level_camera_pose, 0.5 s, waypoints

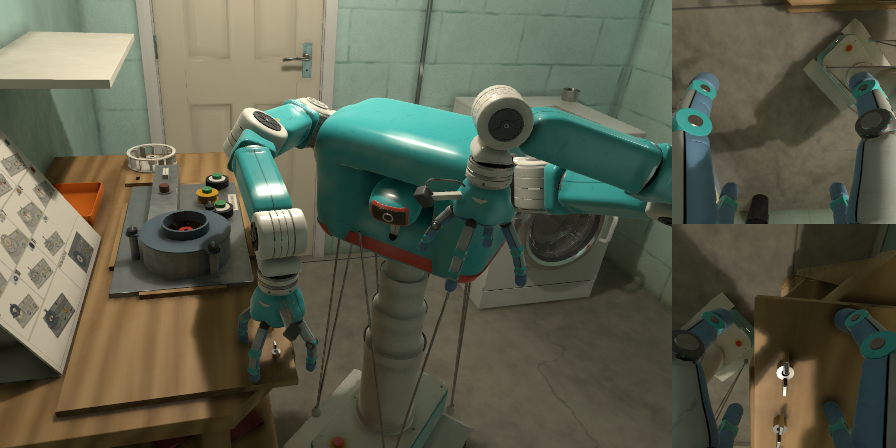R -60 580 645, -1 100 -1, -90 0 44, 110, tips 0 -61 123, 60 0 123, 0 62 123, -65 0 122. L 218 394 646, 0 100 0, -83 0 55, 126, tips 0 73 123, 73 0 123, 0 -73 123, -73 0 123. Base. Camera 603, 3 47 88, 100 -6 0
R485645411499600499410500544110t500500500i500500500m500500500r500500500 L555598411500600500417500555126t500500500i500500500m500500500r500500500 B500500500

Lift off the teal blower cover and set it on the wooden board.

R484638413499600499411500546108m500499500r503500501
